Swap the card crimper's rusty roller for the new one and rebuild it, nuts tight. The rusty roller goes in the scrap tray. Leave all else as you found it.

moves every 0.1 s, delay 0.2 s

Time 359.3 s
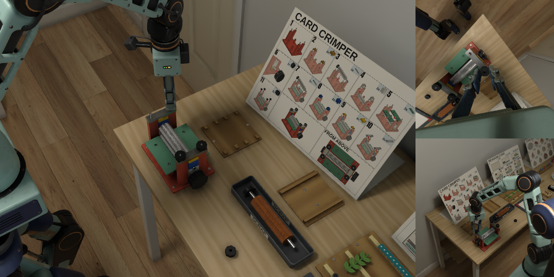C551 R472737468500600500492500600023e430612414

R500505500
R500500500
hold
hold
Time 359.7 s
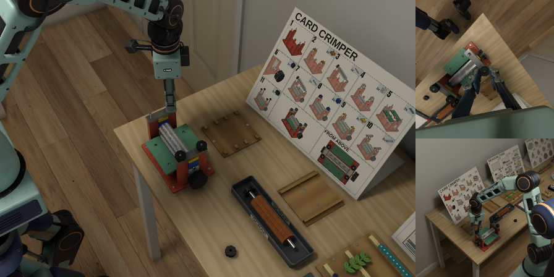C551 R472739468500600500492500600023e431612415

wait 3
R500500500500504500500
R500500500500523500500
R500501500500543500500
R500501500500552500500
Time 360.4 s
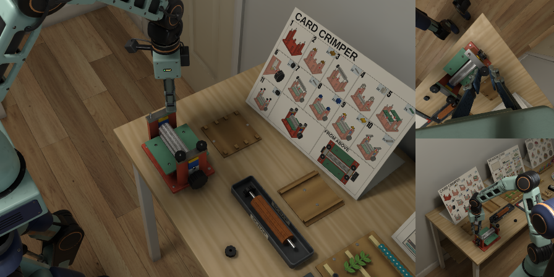C551 R472739468500600500494500600023e431612415

R500501500501554500500
R500501501501553500500
R500501501501554500500
R500501501501553500500
